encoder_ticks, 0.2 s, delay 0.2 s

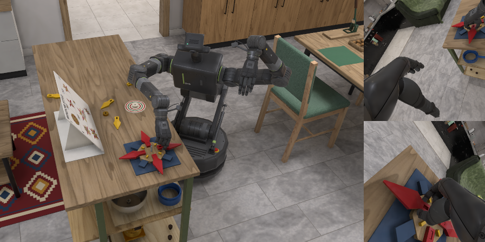R joints 128 9 -99 59 89 -58 9, 744 9 820, 13 -16 -98, 76 65 0, 9, tips 15 31 124, 15 65 125, 7 46 63, -10 43 55, -22 42 51. L joints 163 60 -81 95 99 -110 37, 460 328 1082, 0 0 -100, -100 0 0, 96, tips 15 12 123, 21 -106 124, 4 -106 125, -13 -107 122, -28 -104 102. Torso joints 64. Base. Camera 2035 455 2103, -75 -20 -63, -30 95 5
3507,2154,923,2720,3064,1392,2151,9,15,31,124,15,65,125,7,46,63,-10,43,55,-22,42,51,3904,2732,1130,3133,3178,792,2474,96,15,12,123,21,-106,124,4,-106,125,-13,-107,122,-28,-104,102,64,0,0,2048

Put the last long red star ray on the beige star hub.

3503,2153,920,2721,3058,1394,2160,10,15,30,124,15,66,125,7,46,63,-11,43,56,-21,42,51,3904,2732,1130,3133,3178,792,2475,96,15,12,123,21,-106,124,4,-106,125,-13,-107,122,-28,-104,102,64,0,0,2048
